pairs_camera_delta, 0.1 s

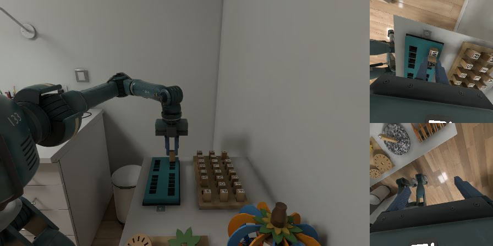R -210 148 5, -1 93 36, -22 35 -91, 110. L -47 105 770, -1 93 35, 100 -1 4, 19. Base. Camera 432, 1 -93 -36

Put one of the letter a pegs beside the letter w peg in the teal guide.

L: position x=+0 y=+1 z=+1 rotation rx=-0.3 ry=+0.0 rz=+0.0 grip=-9
